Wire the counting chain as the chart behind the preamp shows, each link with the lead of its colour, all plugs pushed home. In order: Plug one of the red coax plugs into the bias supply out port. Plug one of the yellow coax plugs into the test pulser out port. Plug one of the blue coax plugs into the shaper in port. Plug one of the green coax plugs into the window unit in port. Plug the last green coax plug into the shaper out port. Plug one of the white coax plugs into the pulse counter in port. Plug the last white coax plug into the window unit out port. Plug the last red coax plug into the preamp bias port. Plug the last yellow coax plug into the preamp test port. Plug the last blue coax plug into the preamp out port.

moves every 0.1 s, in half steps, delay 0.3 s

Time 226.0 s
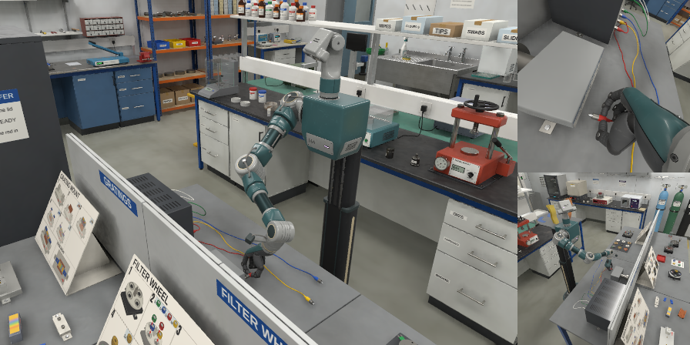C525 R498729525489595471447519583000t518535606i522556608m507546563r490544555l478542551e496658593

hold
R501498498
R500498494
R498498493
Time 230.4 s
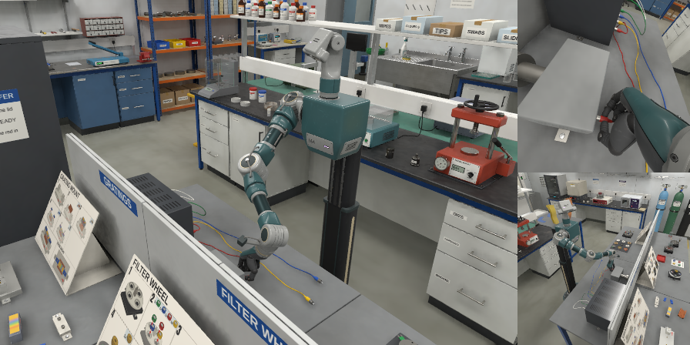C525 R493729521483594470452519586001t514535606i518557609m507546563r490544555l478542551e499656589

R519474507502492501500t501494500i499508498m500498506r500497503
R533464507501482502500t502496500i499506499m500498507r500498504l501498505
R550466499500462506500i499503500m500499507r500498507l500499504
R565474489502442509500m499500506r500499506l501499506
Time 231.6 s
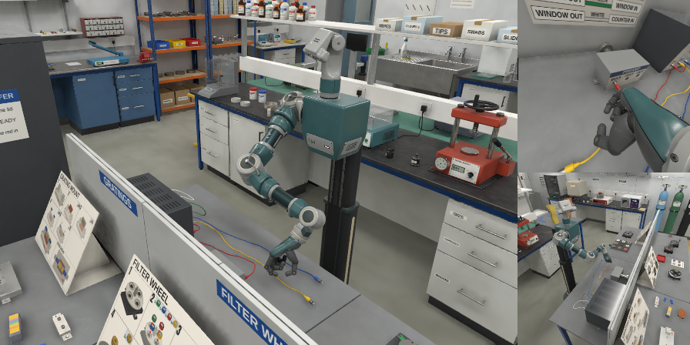C525 R524720514504593463401508511011t517528606i518566608m506543574r490540565l479539559e497657592

R547526488493454502500e496464476
R531516492496468501500e497470481
R514508495498484499500e497482489
R504502499
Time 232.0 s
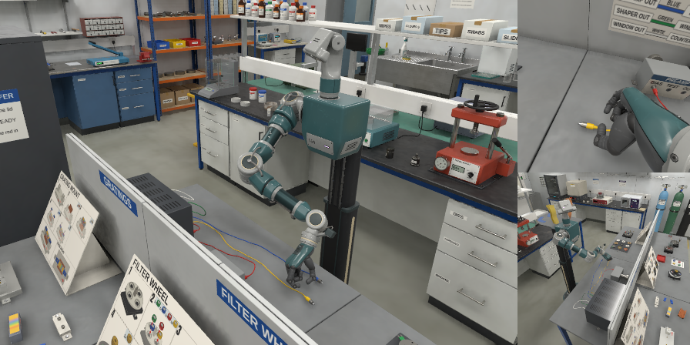C525 R542726509520591464411501454011t517528606i518566608m506543574r490540566l479539559e496655591

hold
hold
R500516494500498500500
R498532485e517504492
R499536487500498500500e519502491
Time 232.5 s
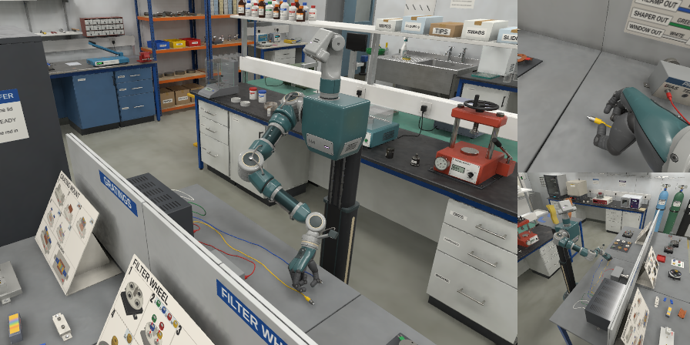C525 R546728508525591465419500442011t517528606i518566608m506543574r490540566l479539559e496652588

R502530494500498500500e517502492
R502528499e514504493
R500524500e512502493
R499514502e508500494
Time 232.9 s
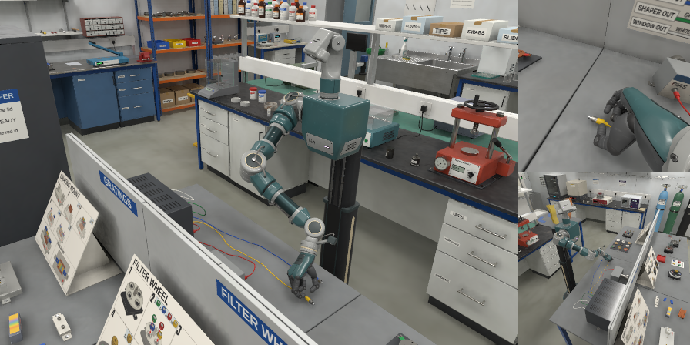C525 R545733506525591466420500441011t517528606i518566608m506543574r490540566l479539559e499652587

Re502500499
hold
Rt500502500i500497500
R501506502t499505500i500495500
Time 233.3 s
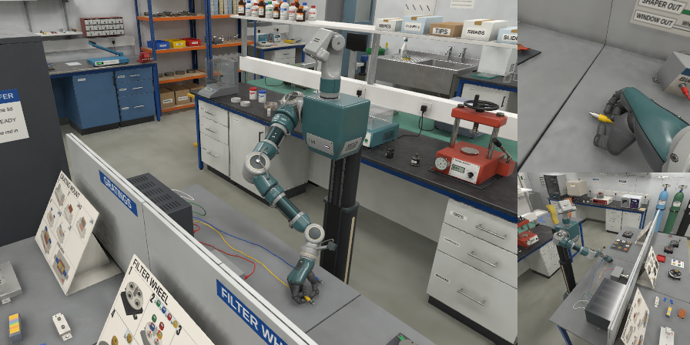C525 R546738505526590466420500440011t518528606i518566608m506543574r490540566l479539559e501652585

hold
Rt499503501i500496501
Ri500496501
Rt499501501i500496501
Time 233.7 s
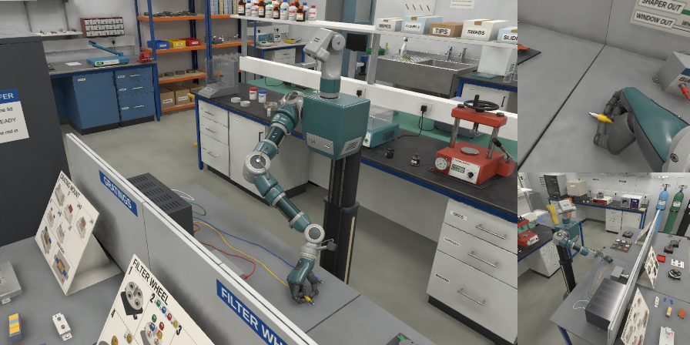C525 R546738505525590466420500440007t518531606i518563607m506543574r490540566l479539559e501652585

Rt499502500i500495500
Rt500503500i501495500
Rt500501500i500500501
Rt500508496i501493496m500500499r500500499l500500499
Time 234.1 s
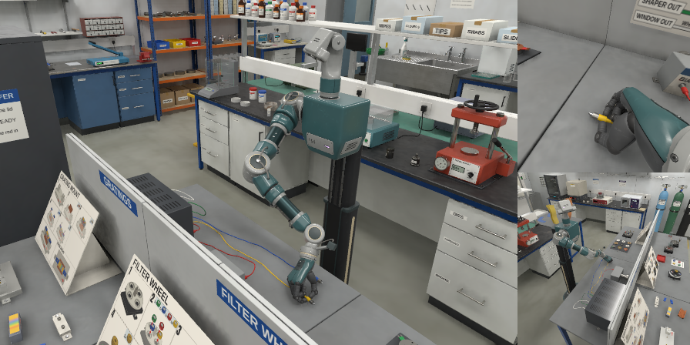C525 R546738505525590466420500440003t518533606i518559608m506543574r490540566l479539559e501652585

Rt501517490i503485490m500500497r500500497l500500497
Rt503523485i505479484
Rt503521487i505480486m500500497r500500497
Rt503522486i505479486m500500497r500500497l501501498
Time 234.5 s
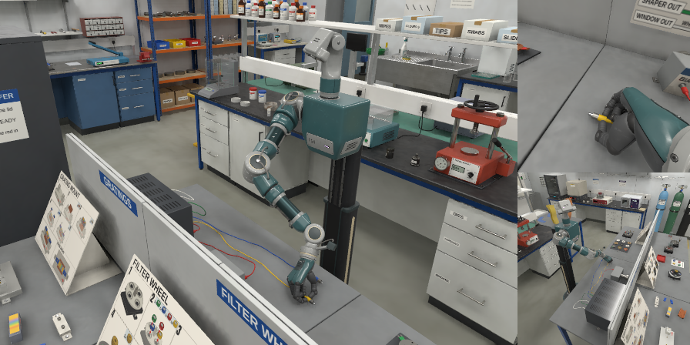C525 R545738505525590466420500440000t518535605i519557607m506543573r490540566l479539559e501652585

Rm500500497l501501498
Rm500500497r500500497l501501498
Ri505479485m500500497r500500497l500500498
hold
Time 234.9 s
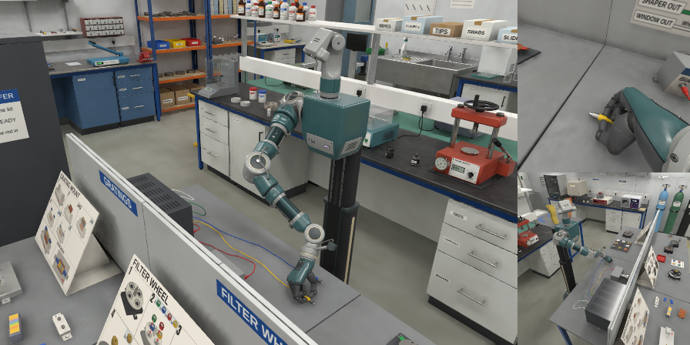C525 R545738505525590466420500440000t518536605i519557607m506543569r490540562l479540556e501653585

Rm500500497r500501497l500500498
hold
hold
R501492502m500501498r499501499l500501499
R501478504500502500500e485502510
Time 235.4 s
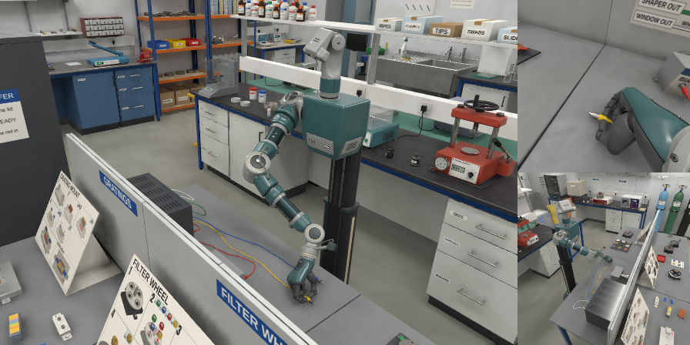C525 R545738505525590466420500440000t518536605i519556607m506543566r491540558l479540553e501652585

R495468511501510498500t502520487i504480486r499501499l500501499e481508516
R487468524503518497500t502516490i504483489m500501499r500501499l500501499e480512521
R475466539505534497500t501512493i503487492m500501498r500501498l500501498e480522530
R466468555506550493500t501511494i502489493m500501499r500501499e481536540
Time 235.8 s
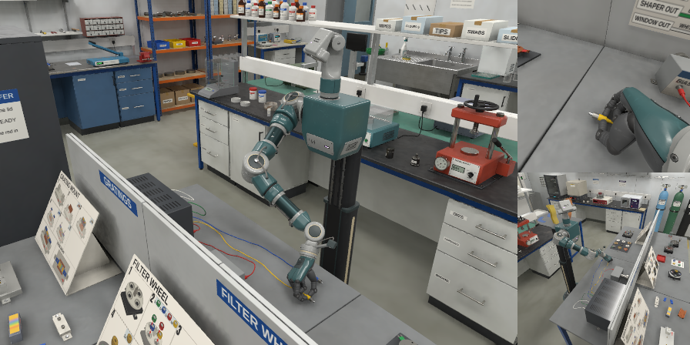C525 R545735506525590466419500441000t518536606i519556608m506544563r490541556l478541551e500652586

R454472564505562491500t501513492i503486491r500501499l500500499e482536543
R441476567505568489500t501516491i503484490m500500501r500501500l500500501e483528539
R433484565505570489500t502518489i503482488e482520535
R428490559505570489500t503520487i504481486e476500520
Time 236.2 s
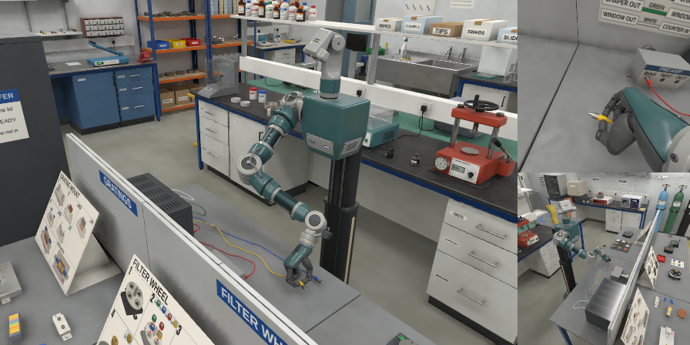C525 R540729513520591463408504461000t518536606i519556608m506545561r490542555l478542550e496657592

R425496554503570488500t503522485i505479484r500500501e468478510
R422498551501572488500e461464506
R417506548499572487500e462466510
R412512543497570489500e467484524
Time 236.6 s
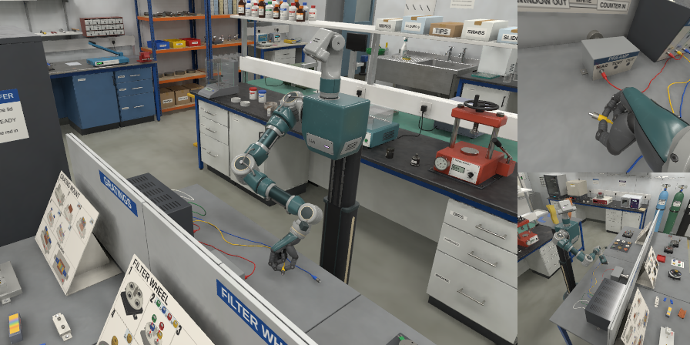C525 R524725528506591459402514517000t518536606i519556608m506545562r490543555l478542551e491661600

R410518534497564489500t503521487i505480485
R417520523496556491500t503521486
R437514504497536495500t502519488i504482487
R459506489499516498500t503521486i505480485
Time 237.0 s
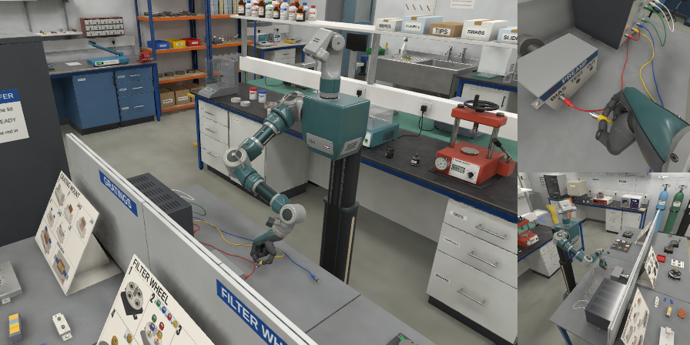C525 R505726538492590458425522563000t518536606i519556608m506545562r490543556l478542551e483655603

R481500487500504500500t502517489i504483488r500501499
Rt501513492i503486491m500500499r499501498l500500499
Rt501509495i502490494
Rr499500500
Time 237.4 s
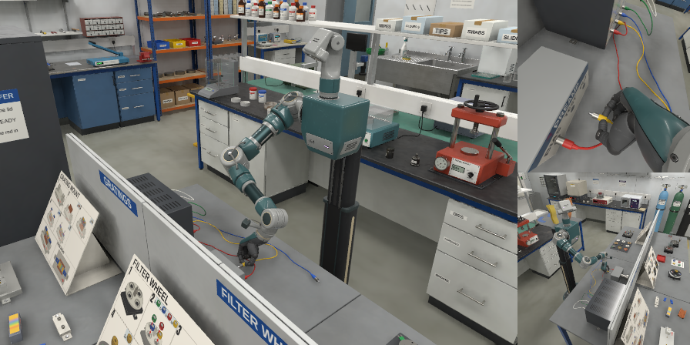C525 R493729539486590459442526577000t518536606i519556608m506545562r490543556l478542551e481656607

Rm500500501r500500501l501500500
R502500501
R499500498
R492500492499498502500
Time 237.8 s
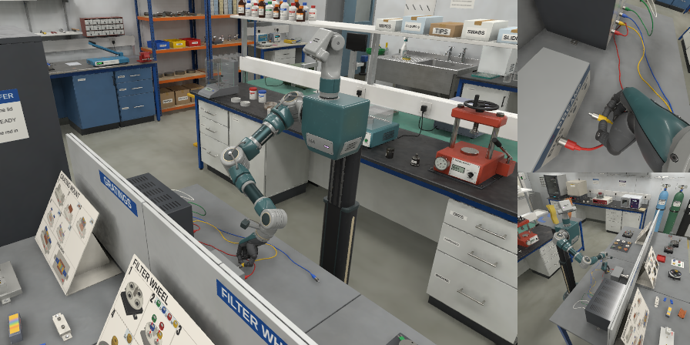C525 R492729538486590459442526577000t518535606i519556608m506545561r489544555l477543550e481656607

R483500485499496502500
R482500483499496502500
R483500485499496502500
R492500492
hold
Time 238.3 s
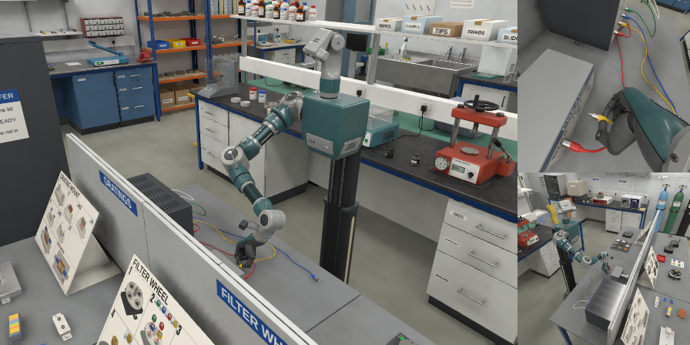C525 R490729536486590459441525577000t518535606i519556608m506545562r490544555l478543550e481655606

hold
hold
hold
R502498499
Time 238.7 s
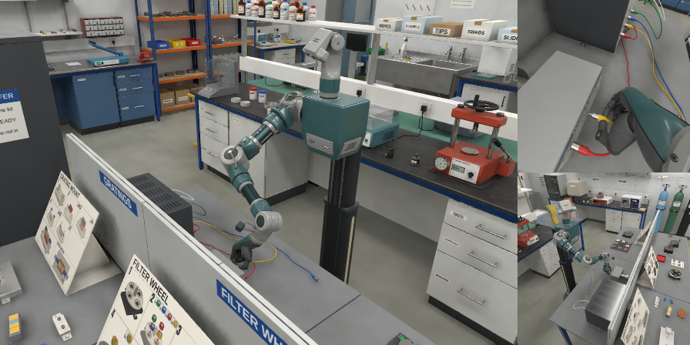C525 R487729534486590458439525575000t518535606i519556608m506545562r490544555l478543550e481655606

hold
R504498499
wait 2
R502500499
R501500498
R499500498
R497500497
R495498495
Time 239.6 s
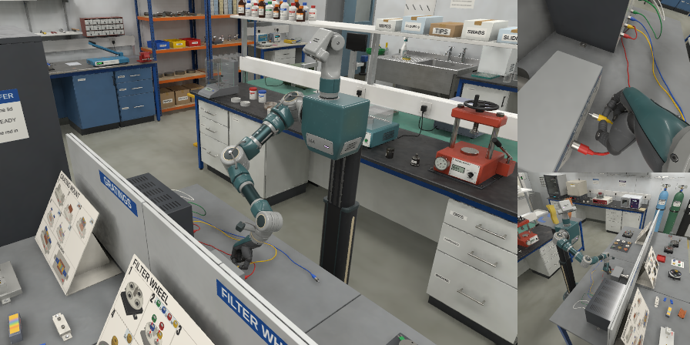C525 R487729534486590458439525575000t518535606i519556608m506545562r490544555l478543550e481655605

R494498492500504500500
R492498492500506500500
R492500492500506500500t502513494i503488492l500499501
R492498490500506500500t503515492i503486490
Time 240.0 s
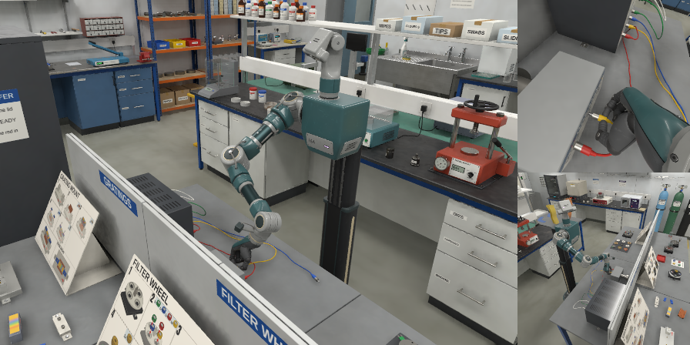C525 R486729533486590459440525576000t518535606i519556608m506545562r490544555l478543550e481654605

R490498489500506500500t504517490i504484488
R490498489499506502500t504519489i504482487
R489498489t504521487i505480485
R486498490498504501500t504522486i505479484
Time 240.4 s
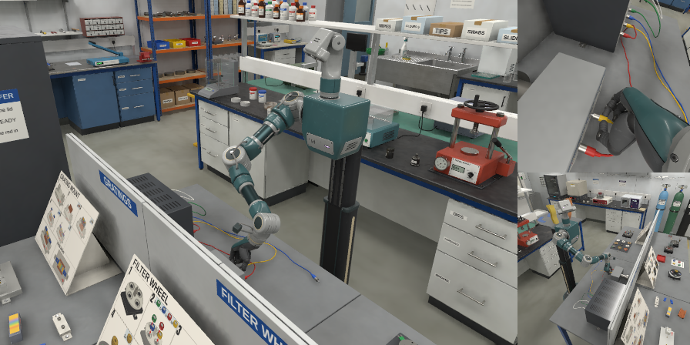C525 R486729532485590459443525578000t517535605i519556607m506545562r490544556l478542551e482654604

R486498490498504499500
R490498491t505522486
R490498491499502502500
R489498489
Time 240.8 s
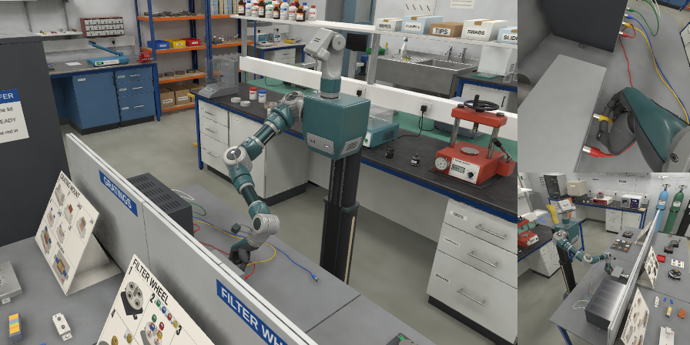C525 R485729531483590459446526580000t516536605i519556607m506545562r490544556l478542551e483654603

hold
hold
R493498494497498503500
R498498499496496507500
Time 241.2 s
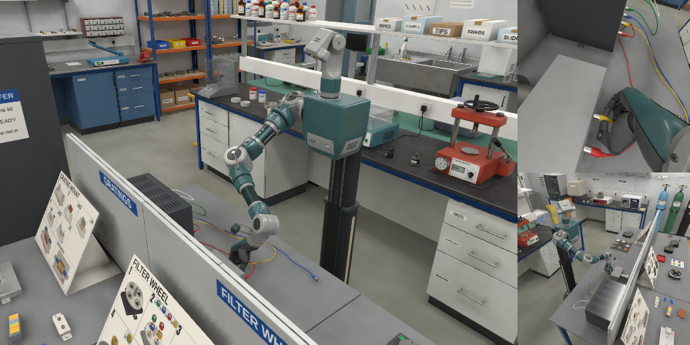C525 R485729531483590459446526580000t516536605i519556607m506545562r490544556l478542551e484654602

R503500505494496509500
R506500508494496509500
R507498506497496505500t504522485
R507498506
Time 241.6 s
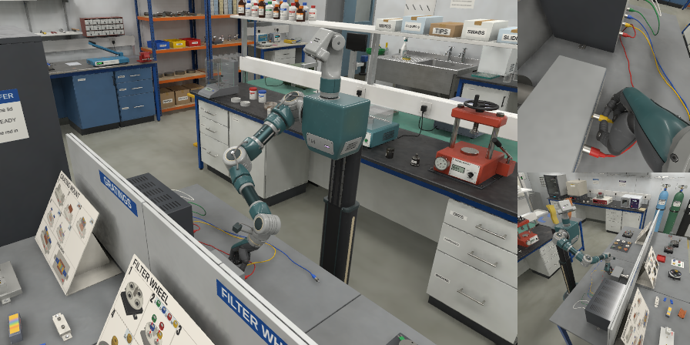C525 R485729531481588457444526579000t517536605i519556607m506545562r490544556l478542551e483655603

hold
hold
R503498503t501512493i502489493
R502498501t500500499i500499500
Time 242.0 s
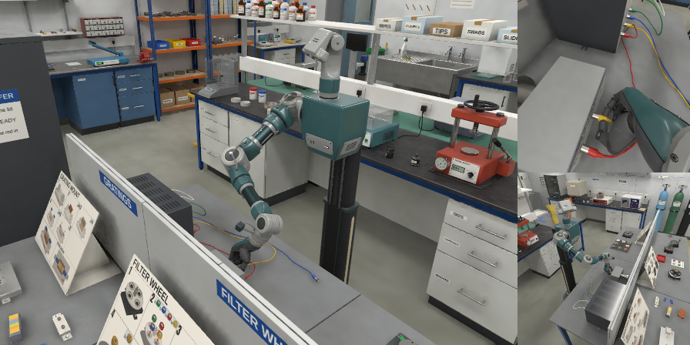C525 R485729531479587455441526577000t518536606i519556607m506545562r490544556l478542551e482655604

R500496500499500502500t500499500i499500500
R501494498t499498500i496501499
R504492499t500498500i499502499
R510486503t500497500i500502499
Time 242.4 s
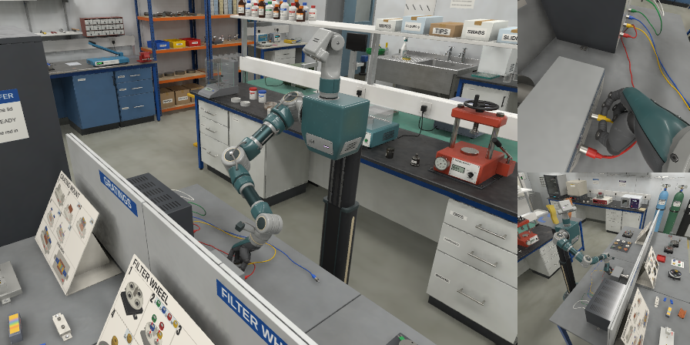C525 R485729532479587455442526577001t518535606i521557608m506545562r490544556l478542551e482655605

R522474510502494501500t500493501i499508499m500499504r500498503l501499503
R540464513501486502500t500495500i499508499m500498507r500499503
R567466512505466505500i499506500m500498507r500499505l501498506
R592472506506446508500i500501501m500499507r500499503l500499504
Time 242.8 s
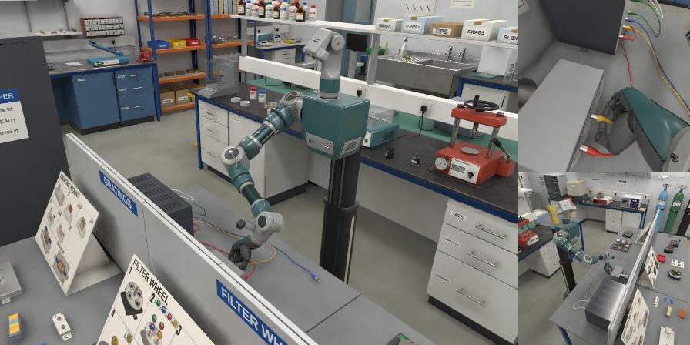C525 R485728532479587455441526577005t518533606i518559608m506545562r490544556l478542551e481654604

R611480503508434510500m500500505r500497504l500500503
R619488503510428511500r500499504l500500502
R621496504507426512500r500499503e521492468
R621506504505426512500m500500501r500500502
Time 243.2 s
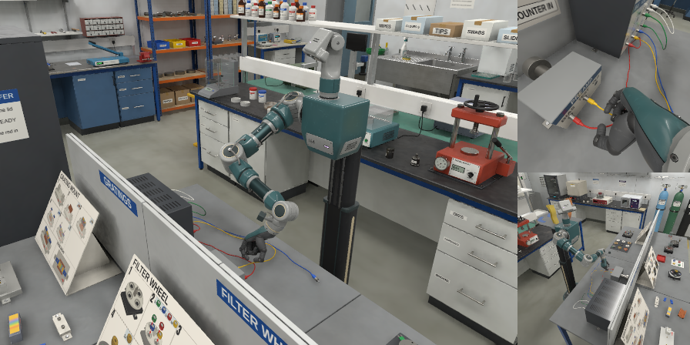C525 R498721534487587453424522561012t518528606i517566607m506543570r490542561l478539556e480651604

R621514504503428513500r500500502l501500501e533516476
R619518503500428515500l501500501e538546498
R612526505499434512500
R600530504497442510500e537492462
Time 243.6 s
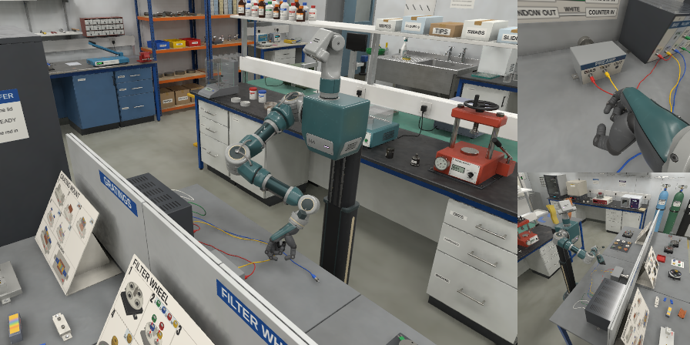C525 R528720535507590456401511506012t518528606i518566608m506543574r490540565l478539558e484649597

R574528501498456508500e532466449
R549520501498470506500e525468459
R526510503499484502500e514482479
hold
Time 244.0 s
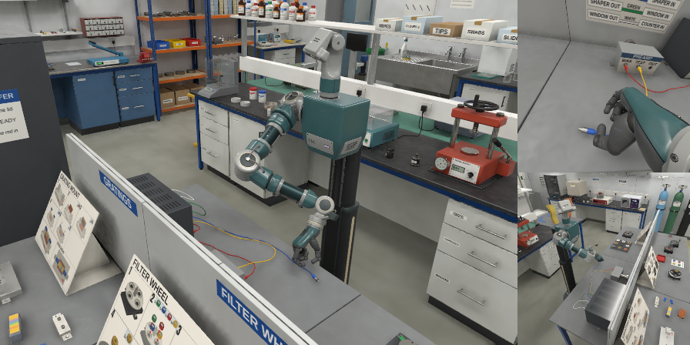C525 R550726536518590462408502461012t518528606i518566608m506543574r490540566l479539559e493653592

hold
hold
hold
hold
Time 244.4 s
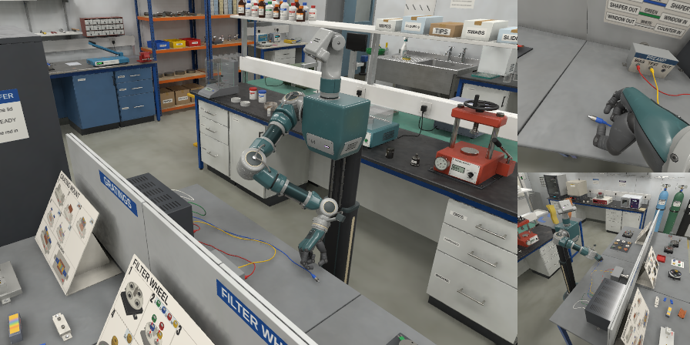C525 R555728536521591463413500451012t518528606i518566608m506543574r490540566l479539559e497649586

R498516493500498500500e503498497
R493532486e510498492
R495536488e513498491
R497532495e513500491
R501530498500498500500e512502493
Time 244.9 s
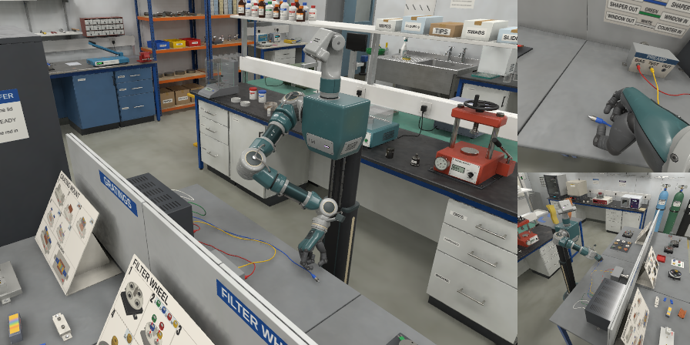C525 R555729535521591463413501451012t518528606i518566608m506543574r490540566l479539559e497649586

R502524501e512504495
R501514502e507502496
R501506502
Rt499501501
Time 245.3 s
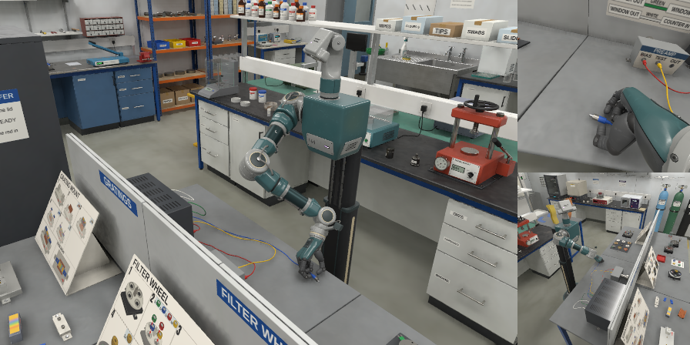C525 R554737533522591463413501450012t518528606i518566608m506543574r490540566l479539559e500649584

Rt499503501i499498501
Rt499505501i500496501
Ri500495500
R501508502i500495500
Rt499502500i500495500
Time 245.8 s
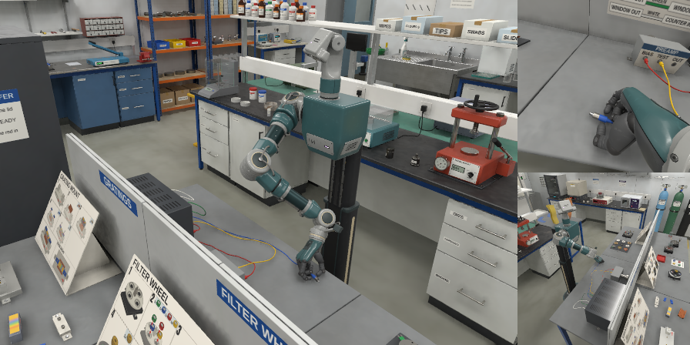C525 R554738533522590463413500450011t518528606i518565607m506543574r490540566l479539559e501649584

Rt499502500i500496501
Rt499502500i500496501
Rt499503500i500496501
Rt500503498i501497498
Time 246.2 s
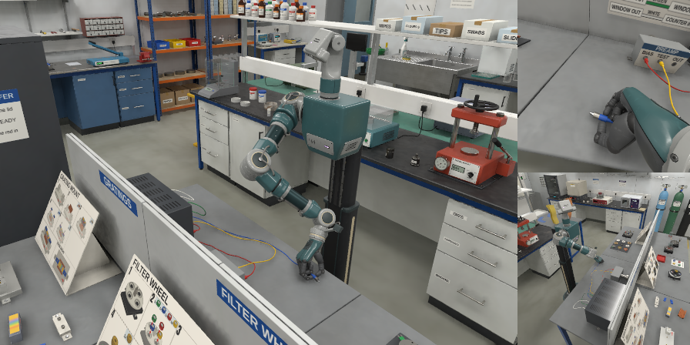C525 R554738533522590463413500450005t518532606i518560607m506543574r490540566l479539559e501649584

Rt501513493i503489493m500500497r500500497l500500498
Rt502521487i504482487
Rt502522487i502480486m500500497r500500497l501500497
Rt503523486i499479485m500500497r500500497
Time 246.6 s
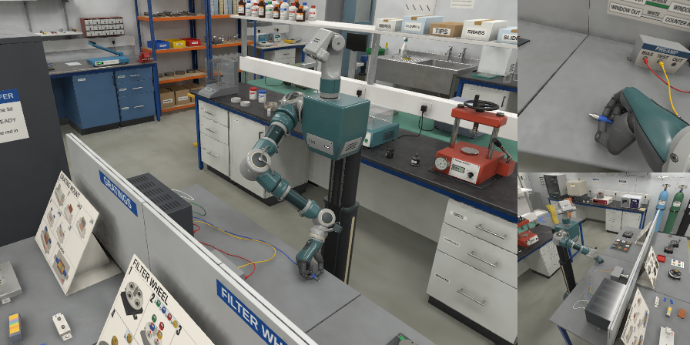C525 R553738533522590463413500450001t518534606i518557608m506543574r490540566l479539559e500649584

Ri503479485m500500497l501501498
Ri504479486m500500497r500500497l500500498
Rm500500497r500500497l500500498
Rm500500497l500500498
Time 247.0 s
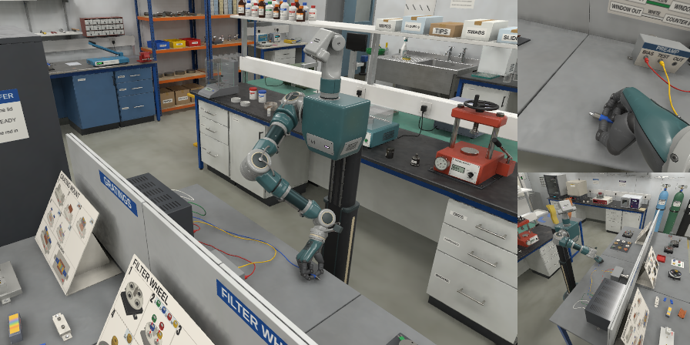C525 R554738533522590463413501450000t518536605i519556606m506543570r490540562l479540556e501649584

Rm500500497r500501497l500501498
hold
Rm500501498l500501498
hold
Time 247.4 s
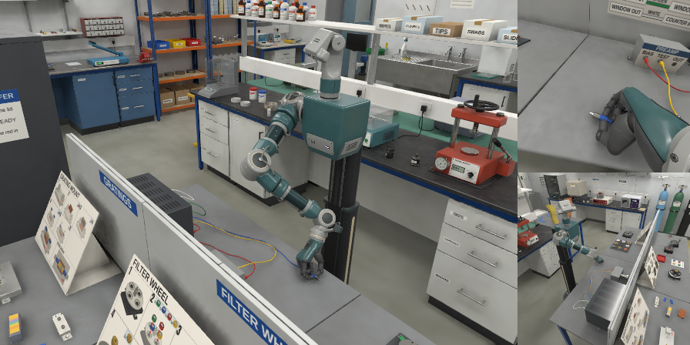C525 R554738533522590463413500450000t518536605i519555607m506543567r490540559l479540554e501649584

R499504502m500501498r500501499l500501499
R499492502e495502505
R499478504500502500500e487500509
R492468508500510500500t503521487i504481486r499501499e479506517
R479466515502520499500t503517490i503484489m500501499l500500499e472514528
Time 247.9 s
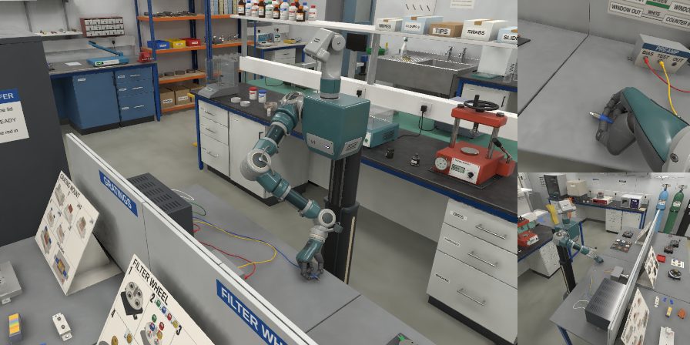C525 R554738533522590463413500450000t518536605i519555607m506544564r490541557l478541551e501649584

R462468527503534495500t502512493i502488492m500501498r500501498l500501498e463528544
R447468535504546493500t503513493i503487492m500501499r500501499l500500499e461542560
R434472538505552491500t503516491i503485490e461536560
R428478537505554491500t503519489i503483488m500500501e465516546
